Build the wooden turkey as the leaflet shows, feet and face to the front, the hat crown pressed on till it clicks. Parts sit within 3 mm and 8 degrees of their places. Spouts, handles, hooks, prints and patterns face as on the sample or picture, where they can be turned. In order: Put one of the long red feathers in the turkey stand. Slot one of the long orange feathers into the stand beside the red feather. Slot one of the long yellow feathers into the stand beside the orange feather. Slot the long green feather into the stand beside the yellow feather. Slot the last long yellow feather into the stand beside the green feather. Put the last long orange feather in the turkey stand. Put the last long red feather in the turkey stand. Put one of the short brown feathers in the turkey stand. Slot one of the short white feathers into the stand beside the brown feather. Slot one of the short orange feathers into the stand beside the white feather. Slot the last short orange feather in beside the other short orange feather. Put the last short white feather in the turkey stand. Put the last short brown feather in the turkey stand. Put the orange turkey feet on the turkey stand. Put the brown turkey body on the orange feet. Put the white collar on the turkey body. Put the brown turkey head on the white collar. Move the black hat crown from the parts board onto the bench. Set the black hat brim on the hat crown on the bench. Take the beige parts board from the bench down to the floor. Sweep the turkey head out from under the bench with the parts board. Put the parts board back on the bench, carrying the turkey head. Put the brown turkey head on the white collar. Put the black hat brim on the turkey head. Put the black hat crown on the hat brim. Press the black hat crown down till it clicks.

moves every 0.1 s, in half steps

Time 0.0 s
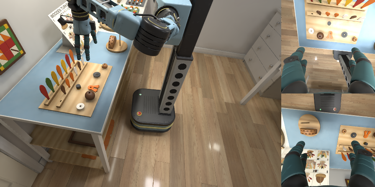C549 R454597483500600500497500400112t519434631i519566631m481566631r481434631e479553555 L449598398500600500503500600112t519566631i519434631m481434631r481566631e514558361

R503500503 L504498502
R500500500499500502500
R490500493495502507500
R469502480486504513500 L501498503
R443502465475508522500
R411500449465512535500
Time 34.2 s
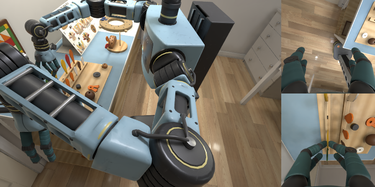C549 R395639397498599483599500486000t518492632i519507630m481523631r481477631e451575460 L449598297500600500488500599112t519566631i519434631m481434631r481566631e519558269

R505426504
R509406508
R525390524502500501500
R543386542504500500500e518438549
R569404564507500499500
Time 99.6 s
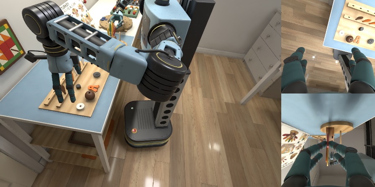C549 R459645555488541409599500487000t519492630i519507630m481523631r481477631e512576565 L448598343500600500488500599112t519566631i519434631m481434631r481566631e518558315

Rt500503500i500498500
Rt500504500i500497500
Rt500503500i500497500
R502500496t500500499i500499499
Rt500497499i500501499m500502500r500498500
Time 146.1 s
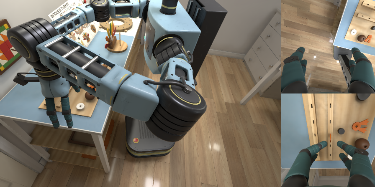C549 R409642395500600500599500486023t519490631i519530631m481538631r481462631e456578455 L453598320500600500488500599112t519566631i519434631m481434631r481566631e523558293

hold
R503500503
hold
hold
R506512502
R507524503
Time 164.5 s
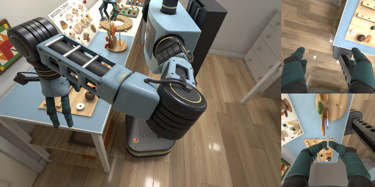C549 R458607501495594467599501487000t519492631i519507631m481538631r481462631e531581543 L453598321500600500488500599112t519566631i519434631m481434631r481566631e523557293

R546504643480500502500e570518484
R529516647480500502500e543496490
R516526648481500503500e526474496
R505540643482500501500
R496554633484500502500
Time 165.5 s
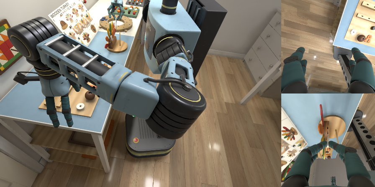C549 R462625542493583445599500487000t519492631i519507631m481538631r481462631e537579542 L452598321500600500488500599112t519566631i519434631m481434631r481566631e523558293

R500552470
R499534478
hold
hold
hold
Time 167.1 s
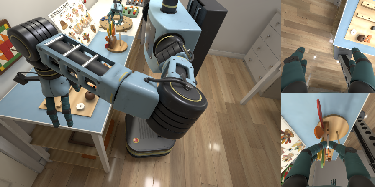C549 R462632537493584446599500486000t519492631i519507631m481538631r481462631e538581542 L453598321500600500488500599112t519566631i519434631m481434631r481566631e523557293

R502502494500502504500
R503506493
R502508490
R502510490
R501510492
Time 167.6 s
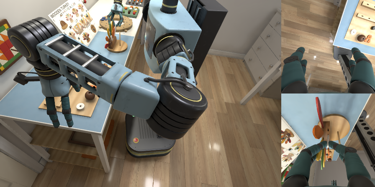C549 R462633536491584446599502485000t519492631i519507631m481538631r481462631e539581541 L453598321500600500488500599112t519566631i519434631m481434631r481566631e523557293

R501512492
R501512492
R502512490
R500512489
R501512492
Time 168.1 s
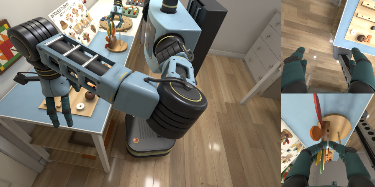C549 R462636534491584446599502485000t519492631i519507631m481538631r481462631e539581541 L453598321500600500488500599112t519566631i519434631m481434631r481566631e523557293

R501512492
R501508492
hold
R502502496
hold
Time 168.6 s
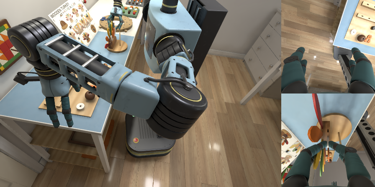C549 R462637533491584446599502485000t519492631i519507631m481538631r481462631e539581541 L453598321500600500488500599112t519566631i519434631m481434631r481566631e523557293

hold
hold
Rt500497500i500509500
Rt500495500i500507499
Rt500494500i500507499
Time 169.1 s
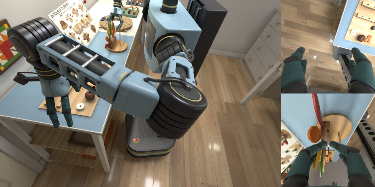C549 R462638533491584446599502485007t519489631i519513630m481538631r481462631e539581541 L452598321500600500488500599112t519566631i519434631m481434631r481566631e523557293

Rt500498500i500509499
Rt500502500i500512501
Rt500503500i500514501
hold
hold
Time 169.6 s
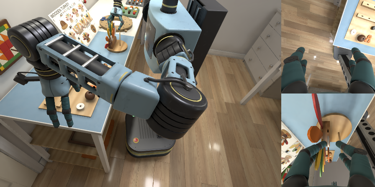C549 R462638533491584446599502485021t519490631i519527630m481538631r481462631e539581541 L453598321500600500488500599112t519566631i519434631m481434631r481566631e523557293

hold
R504480510
R505460524
R507442535
R507430540
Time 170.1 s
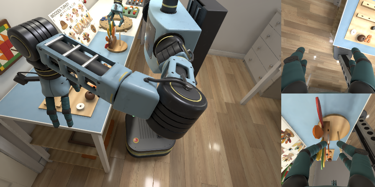C549 R462633536491584446599502485023t519490631i519529630m481538631r481462631e539580541 L453598321500600500488500599112t519566631i519434631m481434631r481566631e523557293

R502426527502500501500e495498502
R495422502504500500500e490502502
R481420462510500498500
R469418424514500497500
R458434393519500497500
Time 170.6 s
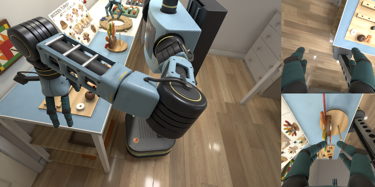C549 R459617533491587451599502485023t519490631i519529630m481538631r481462631e538580542 L452598321500600500488500599112t519566631i519434631m481434631r481566631e523557293

R451454375519500497500
R448482367519500497500
R446504362519500497500
R444522361519500497500
R443534363519500497500
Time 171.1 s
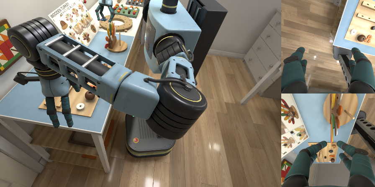C549 R448615508494593464599501486023t519490631i519529630m481538631r481462631e527577544 L453598321500600500488500599112t519566631i519434631m481434631r481566631e523557293

R445544364518500499500
R446550366518498499500
R446554366518500499500
R445554368518500499500
R443554367518500499500
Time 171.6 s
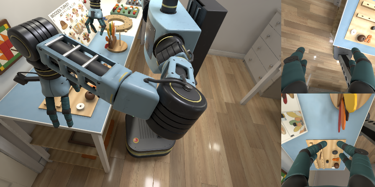C549 R437625482496597477599501486023t519490631i519529630m481538631r481462631e503576541 L452598321500600500488500599112t519566631i519434631m481434631r481566631e523557293

R443554367518500499500e353508436 Le500502500
R443552367518500499500e354506419
R441548367518500499500e360504404
R442542365518500499500
R440540364518500499500
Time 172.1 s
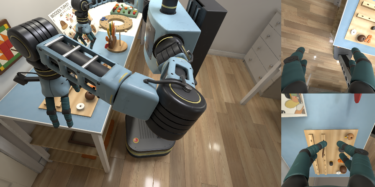C549 R426633459498599487599500486023t519490631i519529631m481538631r481462631e475578526 L452598321500600500488500599112t519566631i519434631m481434631r481566631e523558293

R441536367518500499500
R443534372518500499500
R454534394515500500500
R466532421511500500500
R480524455
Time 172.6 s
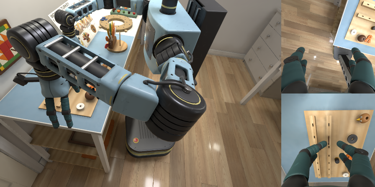C549 R415641435500600499599500486023t519490631i519529630m481538631r481462631e458580501 L452599320500600500488500599112t519566631i519434631m481434631r481566631e523558293

R490514478
hold
R500502500
hold
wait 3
R500500504
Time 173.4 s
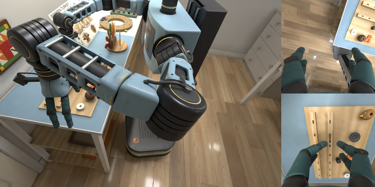C549 R414642433500600500599500486023t519490631i519529631m481538631r481462631e457580498 L453598320500600500488500599112t519566631i519434631m481434631r481566631e523558293

hold
hold
hold
hold
R504518502
R506536502503500499500
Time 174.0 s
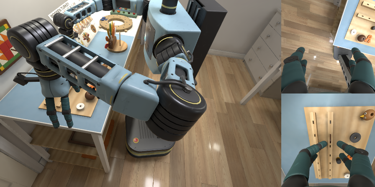C549 R414643434500600500599500486023t519490631i519529631m481538631r481462631e457581498 L453598320500600500488500599112t519566631i519434631m481434631r481566631e523558293

R513546501
R517540501
R517526501500500500500
R513512501
hold
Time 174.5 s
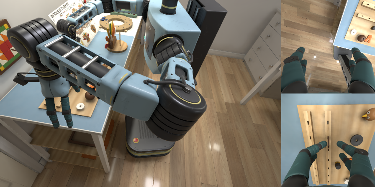C549 R417650434500600501599500486023t519490631i519529630m481538631r481462631e457583498 L453598320500600500488500599112t519566631i519434631m481434631r481566631e523558293

hold
hold
Rt500503500i500492501
Ri500492502
Rt500503499i500491501
Ri500489500
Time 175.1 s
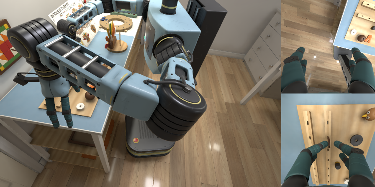C549 R417650434500600501599500486011t519493631i519521632m481538631r481462631e457584498 L453598320500600500488500599112t519566631i519434631m481434631r481566631e523558293

Ri500488499
Ri500488498
Ri500491498
Ri500493498
Ri500490498
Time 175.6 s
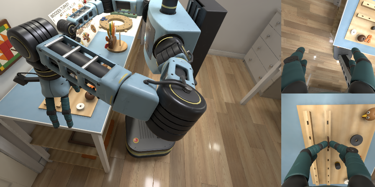C549 R417650434500600501599500486001t519492631i519509631m481538631r481462631e457584498 L453598320500600500488500599112t519566631i519434631m481434631r481566631e523558293

Rt500501500i500488497
Rt500503500i500487496
Rt500505499i500487494
Rt500508498
Rt500511496i500490494
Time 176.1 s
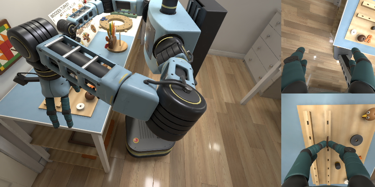C549 R417650434500600501599500486000t519491632i519506631m481538631r481462631e457584498 L453598320500600500488500599112t519566631i519434631m481434631r481566631e523558293

R502496501
R502480501
R503458503
R510436513497500501500
R522422525493500501500
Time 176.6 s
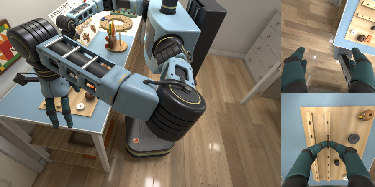C549 R417643434500600500599500486000t519493632i519508631m481538631r481462631e457582499 L452598320500600500488500599112t519566631i519434631m481434631r481566631e523558293

R539412547488500502500
R554406566484500502500e549464595 Le497498501
R567404583482500501500
R575406590480500500500
R579410594478500501500
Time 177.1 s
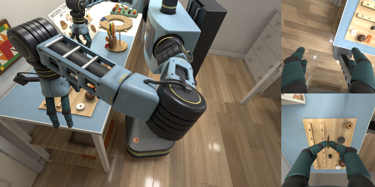C549 R428625447498599489599501486000t519493632i519508631m481538631r481462631e467575517 L453598320500600500488500599112t519566631i519434631m481434631r481566631e523558293

R581414597478500501500
R582420600478498501500
R584428605478498501500
R587436608478498501500
R588442611478500501500
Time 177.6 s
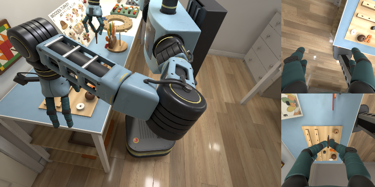C549 R443611467495596474599501487000t519493632i519508631m481538631r481462631e492574537 L453598321500600500488500599112t519566631i519434631m481434631r481566631e523558293

R589450614478500501500
R588456615478500501500
R589464618478498501500
R588468620478498501500e664530498
R588476620478498501500e648536484
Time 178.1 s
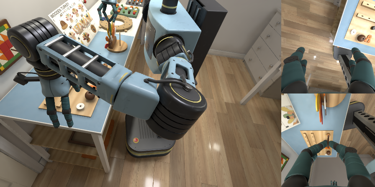C549 R460603489493591459599501487000t519493632i519508631m481538631r481462631e526577544 L453598321500600500488500599112t519566631i519434631m481434631r481566631e523557293

R587482622476500501500e637540473
R584488625476500501500e618540467
R580496629476500501500e602524465
R569506634475498502500e586492467
R559514638475498502500e566462473
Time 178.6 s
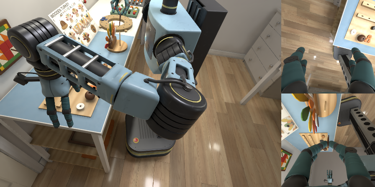C549 R475601514492583444599500487000t519493632i519508631m481538631r481462631e549583538 L453598321500600500488500599112t519566631i519434631m481434631r481566631e523558293

R542526642475498502500e536450487
R529538642475500502500e503448499
R506554639475500502500e465452516
R489566634477500503500e440466524
R470578626477500503500
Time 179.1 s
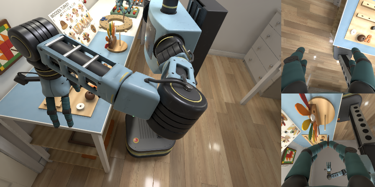C549 R478609540492571430599500488000t519493632i519508631m481538631r481462631e549574538 L453598321500600500488500599112t519566631i519434631m481434631r481566631e523557293

R459586617479502504500
R449596604479502504500
R446604588481502503500
R448606556486500503500
R455602524490500502500
